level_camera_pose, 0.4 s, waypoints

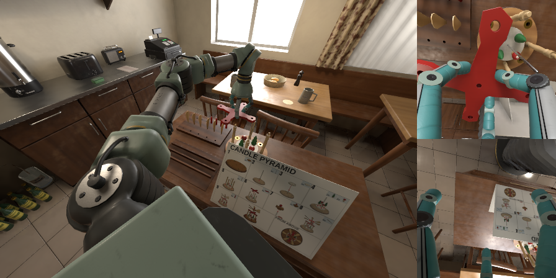R 416 277 18, 0 100 0, -67 0 74, 142, tips 0 -82 147, 71 41 147, -71 41 147. L 146 385 584, -1 100 0, 99 1 12, 50, tips 0 23 143, 35 -14 146, -35 -13 146. Base. Head 48 44. Camera 668, 0 70 71, 100 0 0
R604569255500600500433500574142t500500500i500500500m500500500 L536596396499600500599501512050t500500500i500500500m500500500 B500500500 E500500

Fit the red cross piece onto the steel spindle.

R604569254 L558593392499600500594501534035t500498499i479503495m521503494
